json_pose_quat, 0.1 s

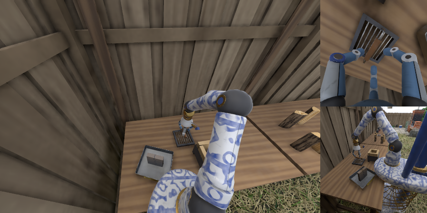R 509 -57 116, 0 -1 -100, -13 99 -1, 53, tips 0 -33 147, 30 18 146, -30 18 146. Base. Camera 24 148 813, 74 -2 -67, -3 -100 0
{"arm": {"position": [0.509, -0.057, 0.116], "rotation": [0.001, 0.067, -0.998, 0.007], "gripper": 0.053, "thumb": [0.000, -0.033, 0.147], "index": [0.030, 0.018, 0.146], "middle": [-0.030, 0.018, 0.146]}, "base": [0.000, 0.000, 0.000]}

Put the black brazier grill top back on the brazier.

{"arm": {"position": [0.509, -0.055, 0.092], "rotation": [0.000, 0.067, -0.998, 0.007], "gripper": 0.046, "thumb": [0.000, -0.028, 0.147], "index": [0.027, 0.016, 0.146], "middle": [-0.027, 0.016, 0.146]}}
